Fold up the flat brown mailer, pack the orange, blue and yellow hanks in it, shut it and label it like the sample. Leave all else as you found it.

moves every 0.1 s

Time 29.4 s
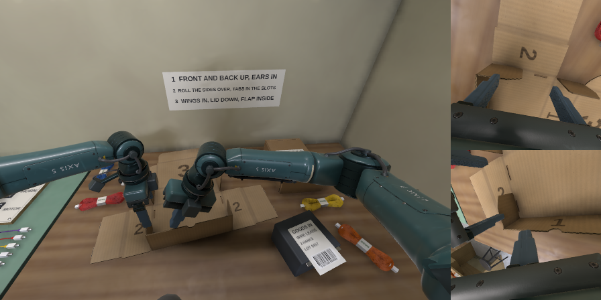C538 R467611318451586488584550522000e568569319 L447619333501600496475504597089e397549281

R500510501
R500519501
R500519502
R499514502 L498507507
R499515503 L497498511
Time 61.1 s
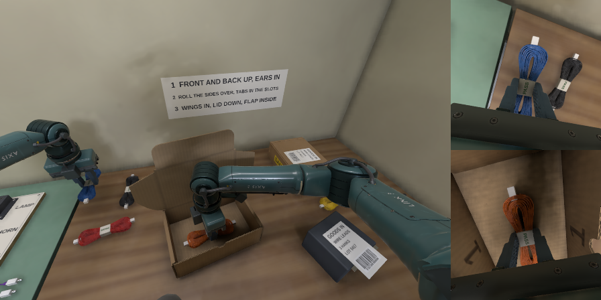C538 R490632324500600500540500408030e565574317 L393615357495598517595500532026e390551274

R500505500 L509464483500497500500
R500501500 L513470470499484499500
R500498500 L519481458498470498500
R501488500 L523492449498464498500
R500475500 L525498446498463498500
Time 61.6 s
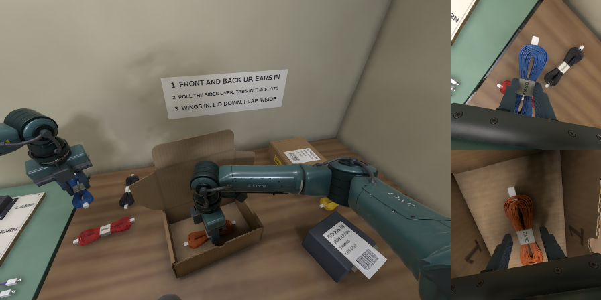C538 R490629324500600500540500408048e565574317 L402604337490599512573499568026e380543262

R500463500e501492503 L526501445498463498500e486495477
R503455501e503480507 L527501446498462498500
R513451504e512475507 L533500449498462498500
R525452508e523475504 L539500453498461499500
R541465511 L546499460498461501500
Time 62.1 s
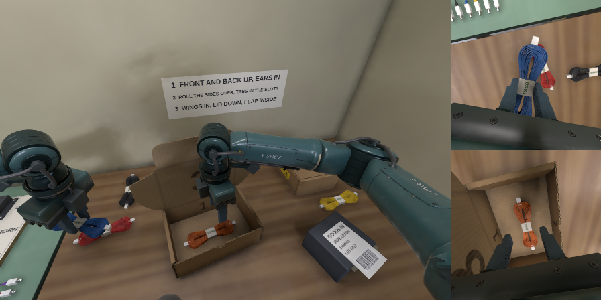C538 R498606326500600500540500408048e570564320 L418603310486599502512500599026e375542253

R553480514 L552499468498462502500
R559492515 L557499478499463502500
R561497516 L560500487499466502500
R561499516499500500500 L560500500500478502500
R560499516 L559500512e542499544
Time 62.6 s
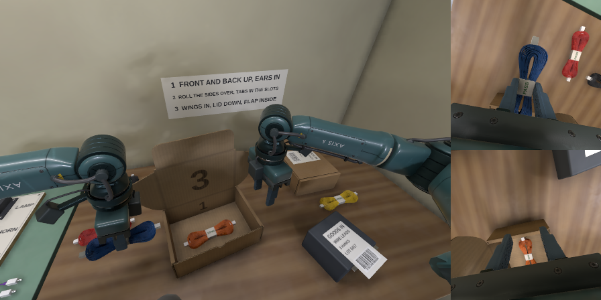C538 R529602334500600500540500408048e597558310 L448603303483598493461500592026e387543272

R560499516 L557501520
R561499516500501500503 L555501525
R561500516 L554501527
R560501517500502500505 L554502527
R559502517500503500500 L553506527
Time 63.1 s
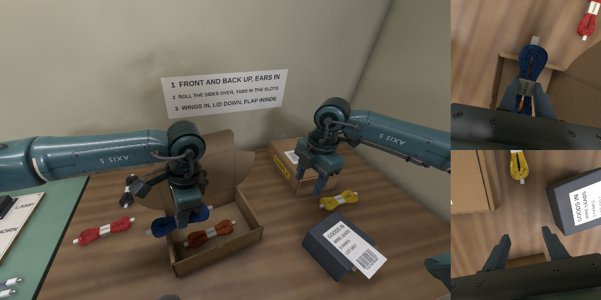C538 R561602343500600500538500407056e616553293 L478604316483598493461500592026e414544290

R559502517500503500505 L550512526
R558505517500504500500 L539527520
R556509517500504499500 L527541514
R547513515501503499500 L512546508
R538516512501503499500 L503542504
